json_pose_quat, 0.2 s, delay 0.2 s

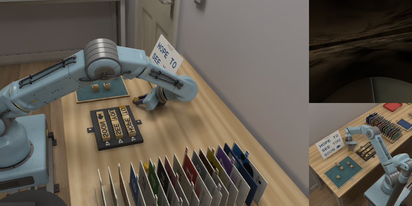R 557 44 7, -66 56 -50, -64 -77 -1, 23. Camera 302 -829 632, 27 77 -58, 95 -30 5
{"arm": {"position": [0.557, 0.044, 0.007], "rotation": [0.173, -0.815, 0.292, 0.469], "gripper": 0.023}}

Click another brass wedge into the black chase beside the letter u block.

{"arm": {"position": [0.552, 0.043, 0.032], "rotation": [0.172, -0.823, 0.307, 0.447], "gripper": 0.015}}
